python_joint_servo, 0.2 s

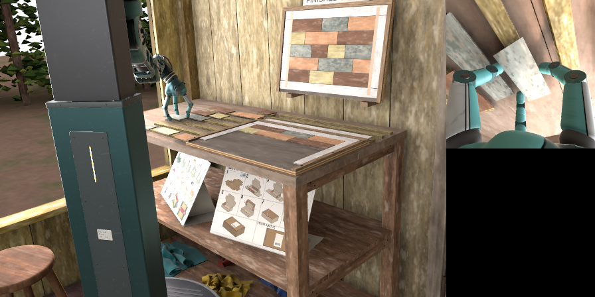R joints -17 58 39 -40 -106 -81, 626 94 26, 0 0 -100, 1 100 0, 69, tips 0 -42 152, 38 22 152, -36 21 152. Torso joints 578. Base. Camera -1157 -704 452, 91 31 -29, 30 -95 -8
arm.servo_j([-0.290, 1.006, 0.688, -0.691, -1.858, -1.417])
arm.gripper.move(0.069)
arm.move_thumb(0.000, -0.042, 0.152)
arm.move_index(0.038, 0.022, 0.152)
arm.move_middle(-0.036, 0.021, 0.152)
torso.move(0.578)
base.move(0.000, 0.000, 0.000)

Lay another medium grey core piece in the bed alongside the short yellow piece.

arm.servo_j([-0.252, 0.963, 0.853, -0.718, -1.920, -1.524])
arm.gripper.move(0.054)
arm.move_thumb(0.000, -0.041, 0.151)
arm.move_index(0.033, 0.019, 0.152)
arm.move_middle(-0.033, 0.019, 0.151)
